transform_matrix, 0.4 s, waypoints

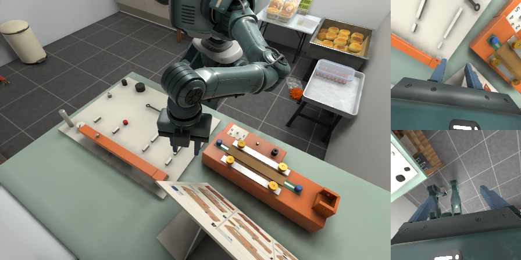R 357 -214 268, 0 0 -100, 0 -100 0, 110. L 479 498 123, -2 -1 -100, -66 75 1, 44. Base. Camera 649 726 561, -41 -46 -79, -77 64 2
right matrix: 1.000 0.000 0.001 0.357 0.000 -1.000 0.000 -0.214 0.001 0.000 -1.000 0.268; gripper: 0.110
left matrix: -0.752 -0.659 -0.023 0.479 -0.659 0.752 -0.012 0.498 0.026 0.006 -1.000 0.123; gripper: 0.044
base: 0.000 0.000 0.000

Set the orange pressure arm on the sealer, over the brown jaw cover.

right matrix: 1.000 0.000 0.000 0.357 0.000 -1.000 0.000 -0.214 0.000 0.000 -1.000 0.268
left matrix: -0.104 -0.994 -0.033 0.545 -0.995 0.104 -0.010 0.434 0.013 0.032 -0.999 0.101
